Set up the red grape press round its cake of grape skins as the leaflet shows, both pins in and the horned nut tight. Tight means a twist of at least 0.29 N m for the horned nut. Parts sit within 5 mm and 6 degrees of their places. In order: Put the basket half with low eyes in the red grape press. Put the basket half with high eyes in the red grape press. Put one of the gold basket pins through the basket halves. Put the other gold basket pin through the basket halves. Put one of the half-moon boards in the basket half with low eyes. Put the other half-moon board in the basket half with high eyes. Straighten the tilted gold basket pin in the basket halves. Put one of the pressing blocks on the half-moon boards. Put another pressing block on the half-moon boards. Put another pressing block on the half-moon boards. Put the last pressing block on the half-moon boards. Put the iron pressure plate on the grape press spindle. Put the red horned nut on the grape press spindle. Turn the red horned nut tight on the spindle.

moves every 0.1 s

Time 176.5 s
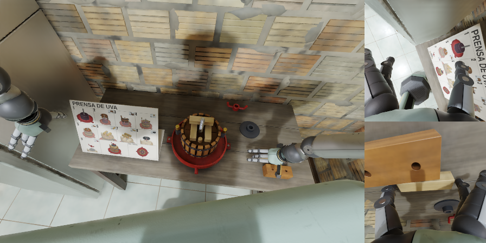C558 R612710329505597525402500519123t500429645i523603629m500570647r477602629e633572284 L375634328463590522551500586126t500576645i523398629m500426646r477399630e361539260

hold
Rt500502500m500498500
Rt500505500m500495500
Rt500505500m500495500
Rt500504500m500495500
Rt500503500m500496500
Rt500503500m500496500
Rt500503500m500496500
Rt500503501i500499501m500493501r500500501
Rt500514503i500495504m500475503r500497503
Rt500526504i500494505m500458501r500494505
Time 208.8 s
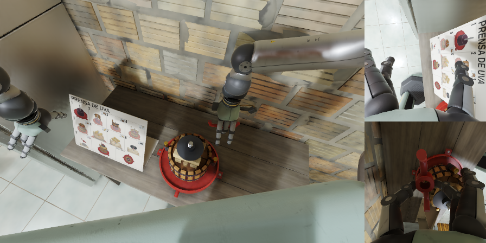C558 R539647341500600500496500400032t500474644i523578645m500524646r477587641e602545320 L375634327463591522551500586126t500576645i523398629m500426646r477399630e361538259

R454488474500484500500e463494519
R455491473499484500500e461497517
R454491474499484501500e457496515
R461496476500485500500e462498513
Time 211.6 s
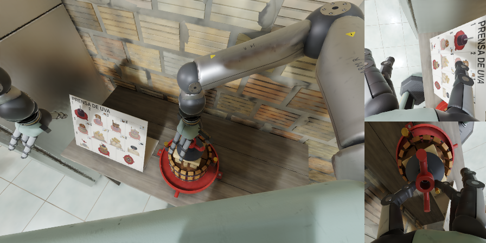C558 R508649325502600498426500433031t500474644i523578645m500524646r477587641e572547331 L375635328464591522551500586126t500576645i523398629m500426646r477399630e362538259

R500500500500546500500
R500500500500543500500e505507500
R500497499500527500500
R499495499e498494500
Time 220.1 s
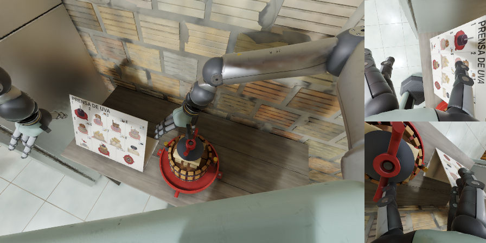C558 R494648334462592495409462486126t500426646i523574646m500574647r477570650e591555326 L375635327463591522551500586126t500576645i523398629m500426646r477399630e362538259

R515500492
R508500494
Rt500497499
hold
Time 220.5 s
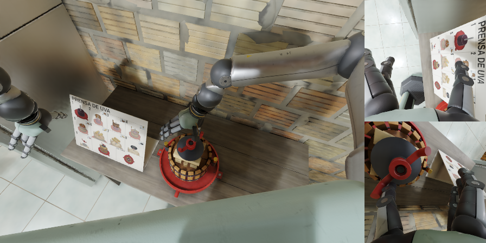C558 R498648332462592495409462486126t500425645i523574646m500574647r477570650e594555325 L375635328464591522551500586126t500576645i523398629m500426646r477399630e362538259

hold
Rt500498499
R502499499
R503500499
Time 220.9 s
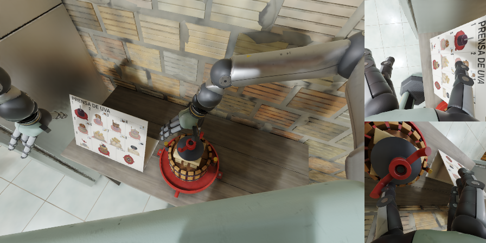C558 R498648332462593495409462486126t500424645i523574646m500574647r477570650e595555324 L375635328464591522551500586126t500576645i523398629m500426646r477399630e362538259

Rt500499499
hold
hold
R502500498
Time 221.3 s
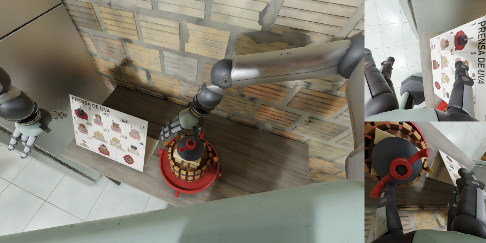C558 R498648332462593495409462486126t500424645i523574646m500574647r477570650e595555324 L375635328464591522551500586126t500576645i523398629m500426646r477399630e362538259

R504501497
R505502497499501499500
R505501496
R505500496500500500500
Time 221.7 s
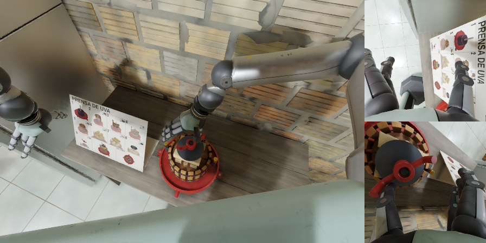C558 R500649331463593494408463487126t500424645i523574646m500574647r477570650e595555324 L375635328464591522551500586126t500576645i523398629m500426646r477399630e362538259

R505499495
R504499495t500499500
R504499495
R504499495
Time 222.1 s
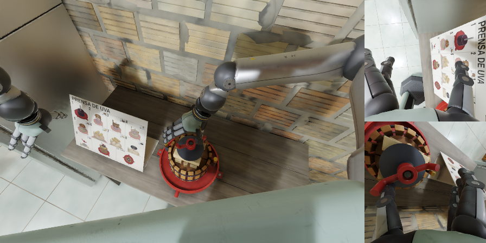C558 R501649329463593494408463486126t500424645i523574646m500574647r477570650e597555323 L375635328464591522551500586126t500576645i523398629m500426646r477399630e362538259

R504499495
R504500495
R503500495
R503499495
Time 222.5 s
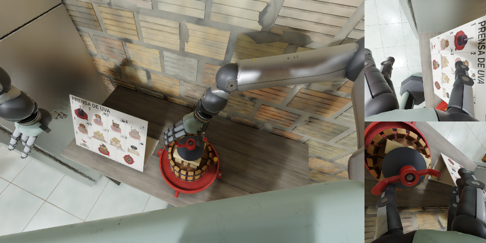C558 R502649328463593494408463486126t500424645i523574646m500574647r477570650e598555323 L375635328464591522551500586126t500576645i523398629m500426646r477399630e362538259

R503499494
R503499493
R503499493t500499500
R503499493
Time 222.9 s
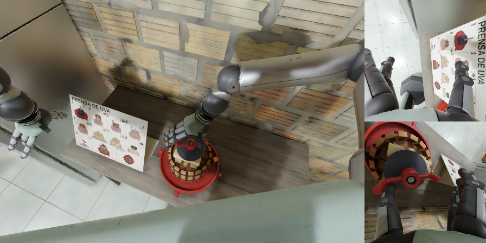C558 R503649326463593495408463486126t500424645i523574646m500574647r477570650e599555322 L375635327464591522551500586126t500576645i523398629m500426646r477399630e362538259

R503499492
R503500492t500499499
R503500491
R502500490
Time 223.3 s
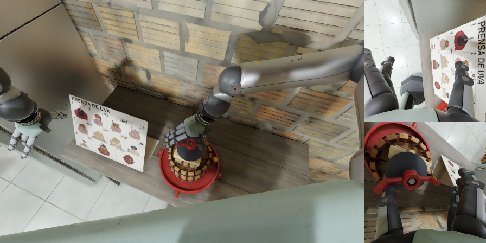C558 R503649324463593495409463485126t500425645i523574646m500574647r477570650e600556321 L375635327464591522551500586126t500576645i523398629m500426646r477399630e362538259

R502499489
R502499498500500500500
R503499500499501500500t500499499
hold
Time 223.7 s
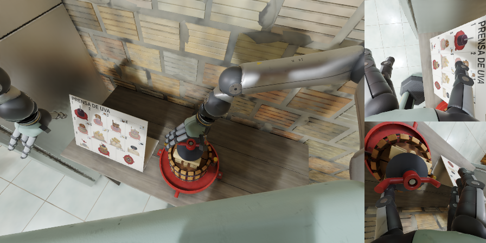C558 R504649325463593495409462484126t500424645i523574646m500574647r477570650e600556322 L375634327463591522551500586126t500576645i523398629m500426646r477399630e362538259

hold
hold
hold
R499493504498503499500
